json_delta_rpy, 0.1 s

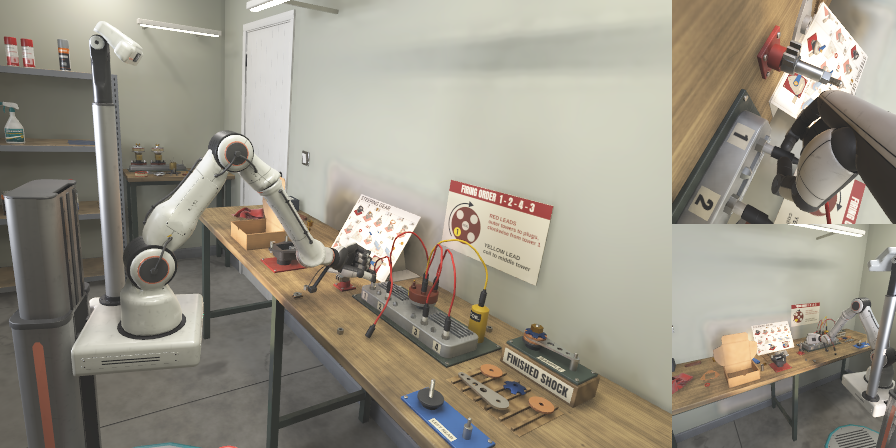R 770 195 95, 91 -25 -34, 24 97 -8, 0, tips 22 51 153, 26 81 157, 9 64 89, -14 62 80, -31 60 72. Base. Camera 229 -1130 681, 26 93 -27, 96 -25 8

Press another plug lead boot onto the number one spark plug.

{"arm": {"position": {"x": 0.3, "y": 0.6, "z": 1.1}}}
